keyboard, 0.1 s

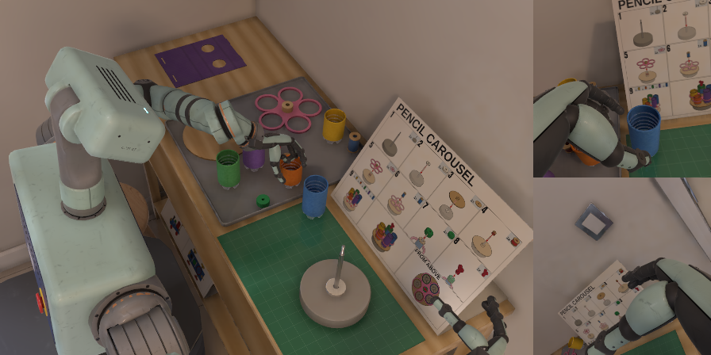R 290 748 414, -22 6 97, 91 37 18, 81, tips 13 -10 103, 18 89 104, 3 90 105. L 65 966 863, 41 81 -41, -71 -1 -71, 37, tips 13 -5 104, 13 -73 105, 5 -36 62. Base. Camera 1116, 1 75 66, 100 -1 0

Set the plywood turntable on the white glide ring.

L> a10 r4 w21 q1
